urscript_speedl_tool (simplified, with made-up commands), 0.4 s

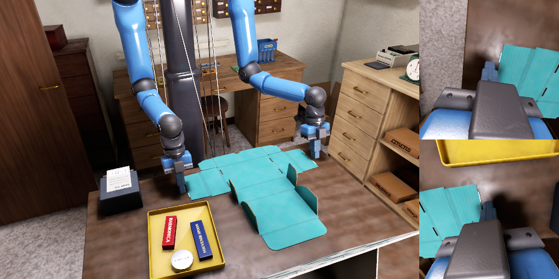R -128 659 729, 9 97 -24, -95 1 -31, 0. L 374 660 893, 6 97 -25, -95 -2 -31, 0. Base. Camera 1536, -3 54 84, 100 5 0

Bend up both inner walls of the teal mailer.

right: speedl(in_tool([0.005, -0.032, -0.023, 0.01, 0.00, 0.00]), a=5)
right: rq_move(255)
left: speedl(in_tool([0.006, 0.032, -0.023, -0.01, 0.01, 0.00]), a=5)
left: rq_move(255)
set_base([0.000, 0.000, 0.000])
